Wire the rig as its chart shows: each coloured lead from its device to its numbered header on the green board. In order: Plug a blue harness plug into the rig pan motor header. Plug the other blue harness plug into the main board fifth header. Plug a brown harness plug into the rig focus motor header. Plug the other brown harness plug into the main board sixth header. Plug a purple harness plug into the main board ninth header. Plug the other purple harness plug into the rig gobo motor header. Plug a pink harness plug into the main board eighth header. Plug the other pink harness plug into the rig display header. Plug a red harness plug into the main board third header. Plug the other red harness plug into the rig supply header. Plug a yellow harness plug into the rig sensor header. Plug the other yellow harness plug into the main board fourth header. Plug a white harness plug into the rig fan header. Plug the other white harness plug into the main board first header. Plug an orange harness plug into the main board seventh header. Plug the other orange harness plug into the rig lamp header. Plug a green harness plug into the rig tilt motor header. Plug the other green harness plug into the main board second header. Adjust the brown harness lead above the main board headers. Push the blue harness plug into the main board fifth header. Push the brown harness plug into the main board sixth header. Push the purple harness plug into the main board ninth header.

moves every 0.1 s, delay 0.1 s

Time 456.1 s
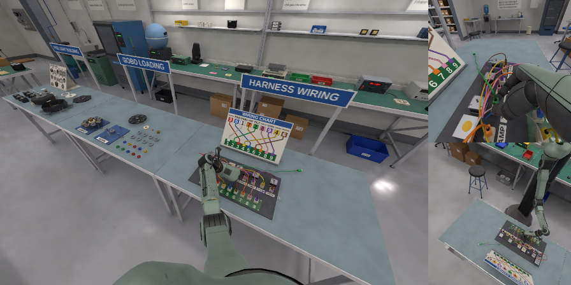C541 R539695396532580550583501444003t518540649i521569651m509554576r487551568e504646296 E546542

R501504500
R504502501
R508500502r500499501
R509500503
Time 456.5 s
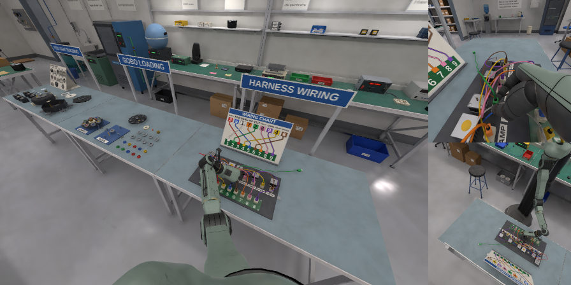C541 R540697396532580550583501445003t518539649i522569651m509554576r486552568e504645297 E546542

R510501503t502512497i501489496
R510501503t502511498i501490497
R510500502
R509499503
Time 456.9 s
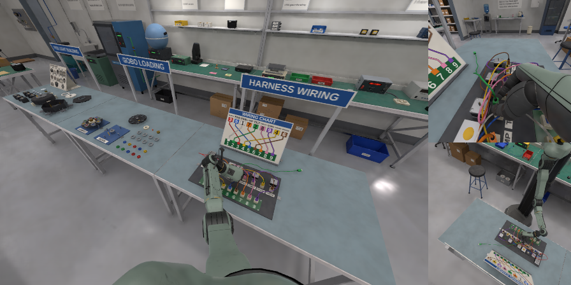C541 R544697398532580550583501445003t518539649i522569651m509554576r487551569e506645298 E546542

R508499503
R505497501
R502494500
R497490499
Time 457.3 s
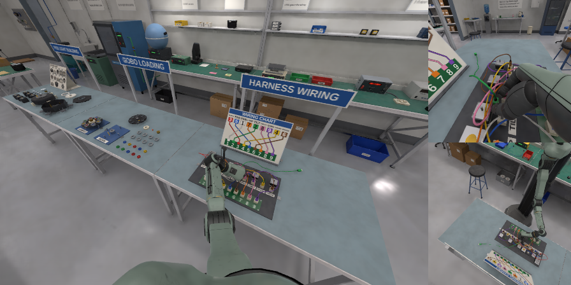C541 R547696398532580550583501445003t518540650i522570651m509554576r487551569e507644298 E546542

R493488497
R492490494
R493493490
R494494489
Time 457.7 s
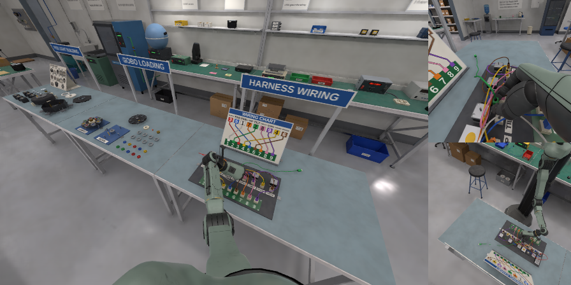C541 R545692396532580550583501445003t518540650i522570651m509554576r487551569e506645297 E546542

R495495490
R497497494
hold
hold
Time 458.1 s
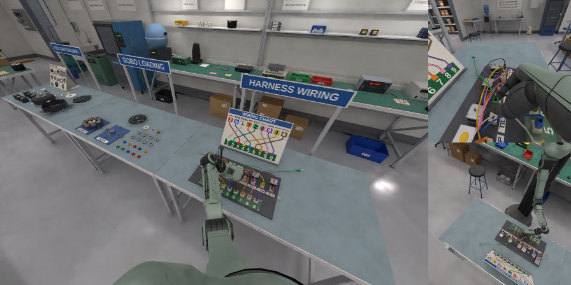C541 R543690393532580550583501445003t518540650i522570651m509554576r486551569e506648293 E546542

hold
hold
hold
R500507508500500499500
R501514514499499498500
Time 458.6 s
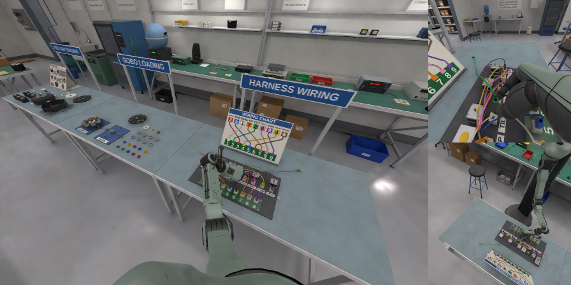C541 R543690393532580550583501445003t518540650i522570651m509554576r487551569e505648293 E546542

R500515510499499498500t502511497i502488497
R500512503t502513496i502487496r500501499
R500508500t502512497i502488496
R500504499t502511497
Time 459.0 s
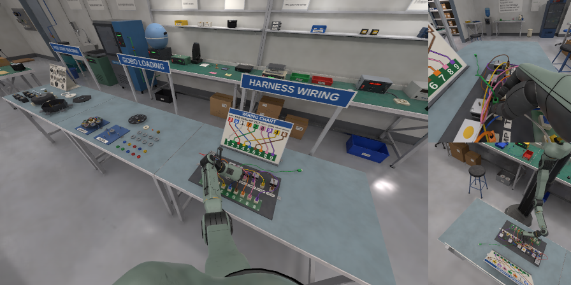C541 R543696397534580550584499445003t518540649i522570651m509554576r486551568e505645297 E546542

R496502498i501489497
R491501497
R490500497
R490500497t502512497i502488496
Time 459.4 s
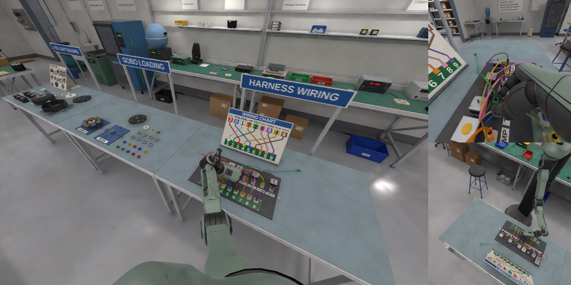C541 R541697397534580550584499445003t518540649i521570651m509554576r486552568e504645297 E546542

R489501497t501511497
R489501497t501512497
R490500497t501511497i502489497
R491499497
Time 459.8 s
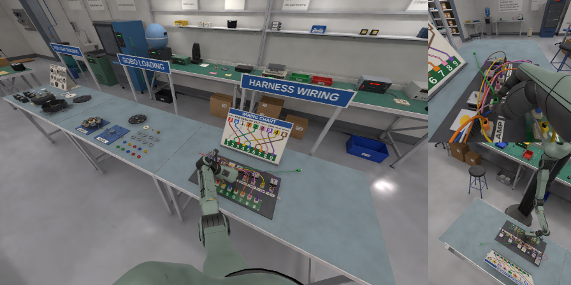C541 R536697395534580550584499445003t519540649i521569651m509554576r486552568e502646296 E546542

R494496498r500499501
R499493499
R504490501
R508489502
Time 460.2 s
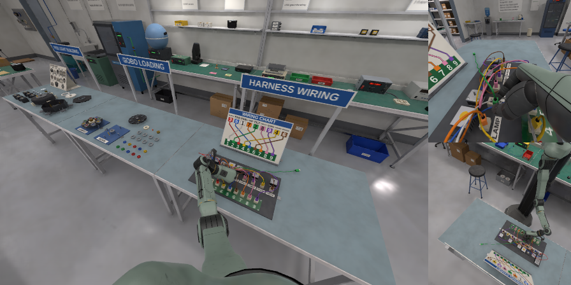C541 R534695394534580550584499445003t518540649i522570652m509554576r487551568e501646295 E546542

R512490500
R515493497
R516494496
R514494497
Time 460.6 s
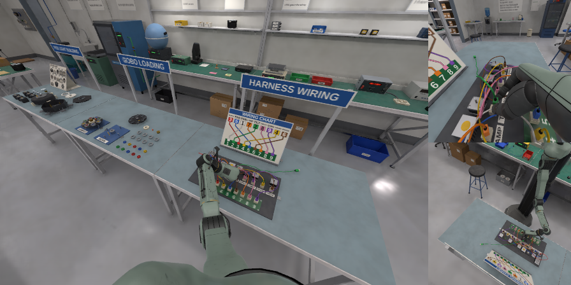C541 R540691394533580550584499445003t518540649i522570652m509554576r487551569e504648294 E546542

R509496498
hold
hold
hold
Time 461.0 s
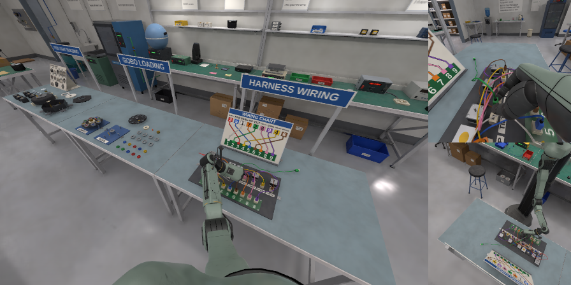C541 R543690393533580550584499445003t518540649i522570652m509554576r487551569e505648293 E546542

hold
hold
hold
hold
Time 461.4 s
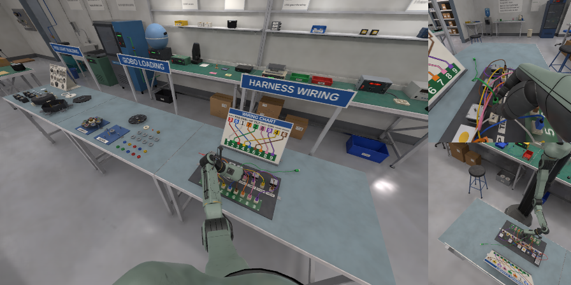C541 R543690393534580550584499445003t518540649i522570652m509554576r487551569e505648293 E546542

hold
hold
R500500500
hold
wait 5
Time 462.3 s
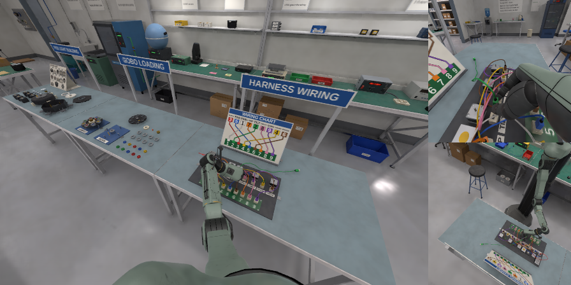C541 R543690393534580550584499445003t518540649i522570652m509554576r487551569e505648293 E546542

hold
hold
hold
hold
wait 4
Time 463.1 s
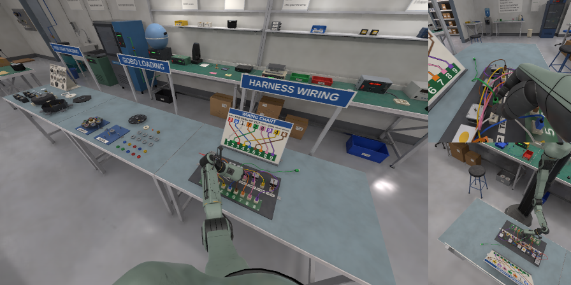C541 R543690393534580550584499445003t518540649i522570652m509554576r487551569e505648293 E546542

hold
hold
hold
hold
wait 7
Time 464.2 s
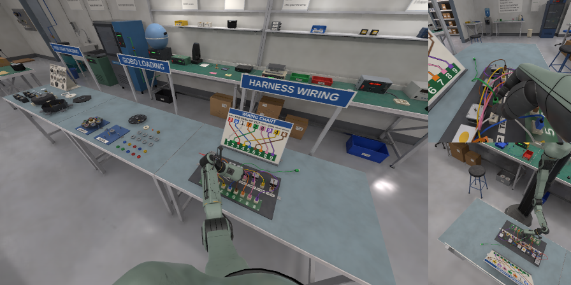C541 R543690393534580550584499445003t518540649i522570652m509554576r487551569e505648293 E546542

hold
hold
hold
hold
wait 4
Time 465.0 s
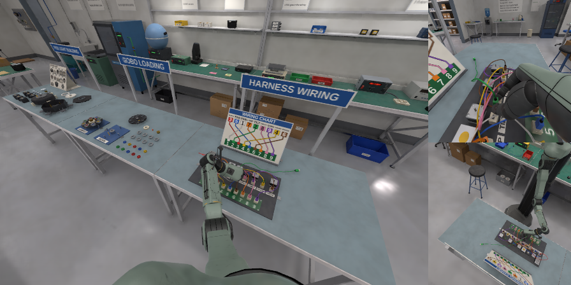C541 R543690393534580550584499445003t518540649i522570652m509554576r487551569e505648293 E546542

hold
hold
hold
hold
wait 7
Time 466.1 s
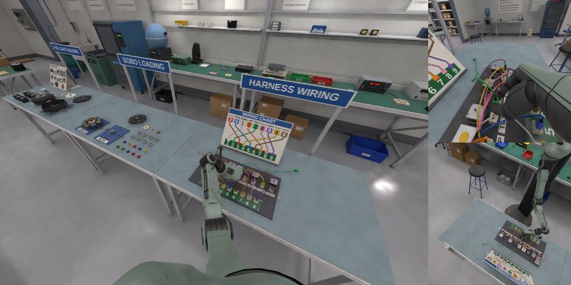C541 R543690393534580550584499445003t518540649i522570652m509554576r487551569e505648293 E546542

hold
hold
hold
hold
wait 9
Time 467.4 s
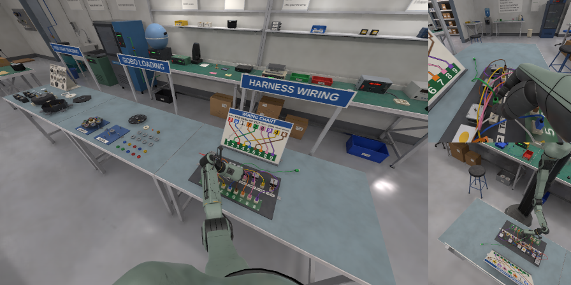C541 R543690393534580550584499445003t518540649i522570652m509554576r487551569e505648293 E546542

hold
hold
hold
hold
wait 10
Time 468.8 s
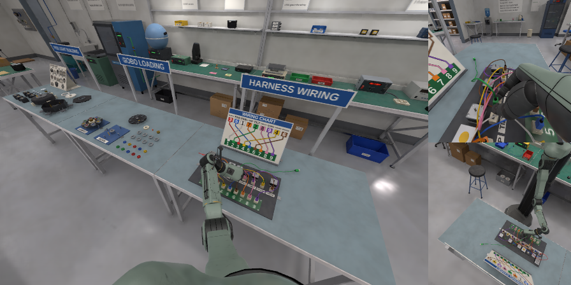C541 R543690393534580550584499445003t518540649i522570652m509554576r487551569e505648293 E546542

hold
hold
hold
hold
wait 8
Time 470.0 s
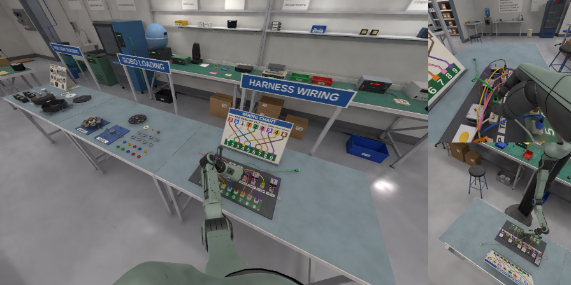C541 R543690393534580550584499445003t518540649i522570652m509554576r487551569e505648293 E546542

hold
hold
hold
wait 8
Rt503511497
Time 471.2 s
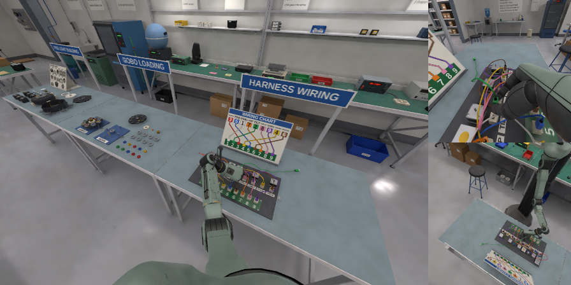C541 R543690393534580550584499445003t518540649i522570652m509554576r487551569e505648293 E546542

hold
hold
hold
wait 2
R500504505499503496500
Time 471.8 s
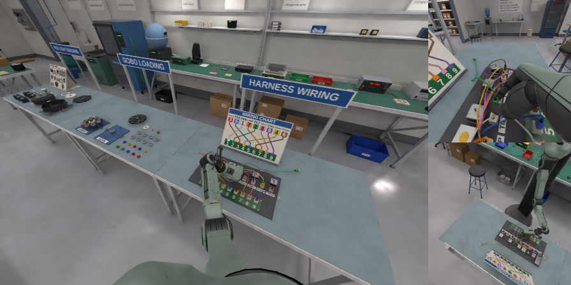C541 R543690393534580550584499445003t518540649i522570652m509554576r487551569e505648293 E546542

R500508509498506492500
R500510509t502512497
R501511506
R502510502500500500500t502511497r500501499
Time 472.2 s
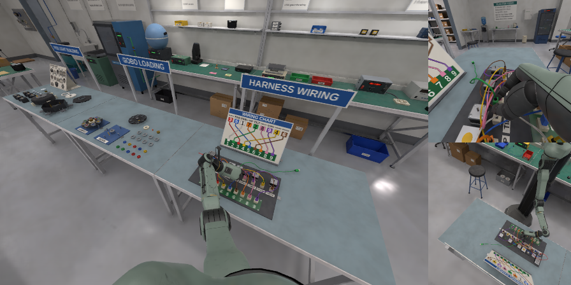C541 R543693396542578546580492441003t518540649i522570652m509554576r487551569e503643300 E546542

R501508501
R500506501
R499504501
R497502499
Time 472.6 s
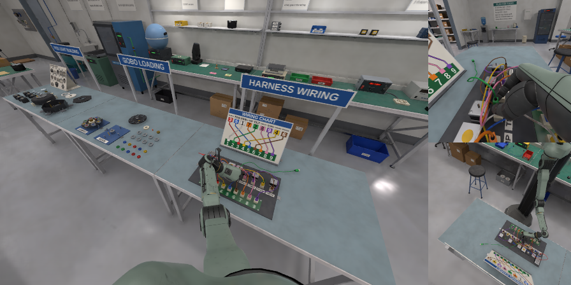C541 R544697397542578546580492441003t518540649i522570651m509554576r486552568e503641302 E546542

R494500497
R492500496
R491500496
R490500496
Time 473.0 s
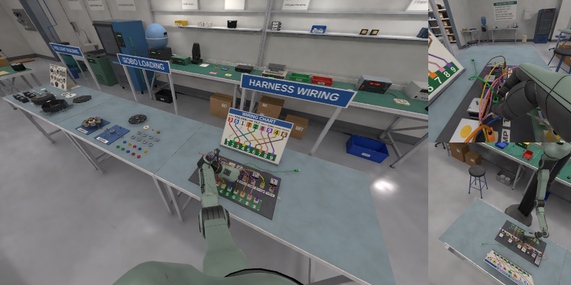C541 R541697396542578546580492441003t518540649i522570652m509554576r486552568e502642301 E546542

R489501496t502513497i501487496
R490501496t502514496i502486495
R490501496t502513497i502487496m500500499
R491501496t502511497i502489496
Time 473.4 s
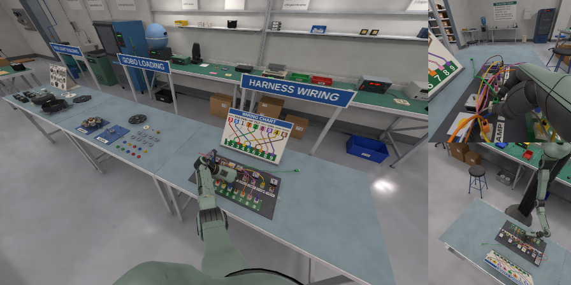C541 R537697394542578546580492441003t518540649i521569651m509554576r486552568e500643300 E546542

R493503497m499500500
R496506498m500500501
R497507498t503513497i502488497
R499506499t503515496i502486496
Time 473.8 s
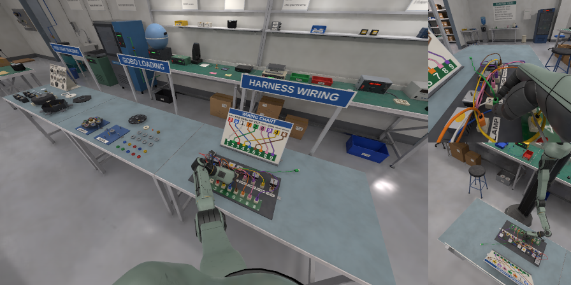C541 R534699393542578546580492441003t518539649i522569651m508554576r486552568e499643299 E546542

Rt503516495i502484495m500500499
R500501499t503518495i503483494
Rt503519494i503481493
Rt503520494
